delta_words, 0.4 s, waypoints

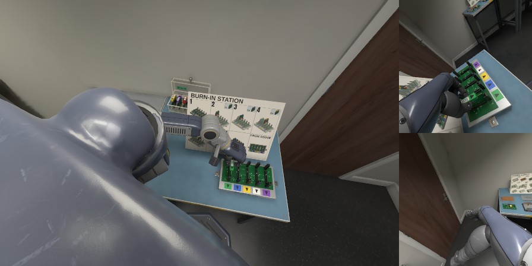R 555 136 -101, 7 66 74, 99 4 -14, 96, tips 15 -12 123, 21 106 124, 4 106 125, -13 107 122, -28 104 102. L 140 612 256, -2 100 -4, -99 -1 15, 2, tips 15 -35 125, 16 -58 125, 7 -45 62, -10 -43 56, -22 -42 50. Base. Head 45 56. Camera 722, 0 83 56, 100 0 0

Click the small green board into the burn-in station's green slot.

R right 0 tipaway 0 L up 6 near 1 close 2t501486495i502513496r500500500l501501501 B500500500 E499500
